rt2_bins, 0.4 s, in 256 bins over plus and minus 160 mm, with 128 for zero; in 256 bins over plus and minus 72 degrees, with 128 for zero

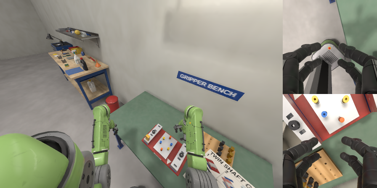R 536 -137 216, 0 1 -100, 83 56 0, 44, tips 18 -30 146, 18 30 147, -18 29 147, -18 -30 147. L 376 368 209, 0 0 -100, 71 -71 0, 33, tips 18 24 147, 18 -25 147, -18 -25 147, -18 25 146. Base. Camera 113 29 899, 72 25 -64, 33 -94 0

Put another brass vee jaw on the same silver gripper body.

0 137 54 118 128 128 101 166 128 128 128 128 128 128 128 128 128 128 128 128 128 128 128 128 128 128 190 128 128 128 128 128 128 128 128 128 128 128 128 128 128 128
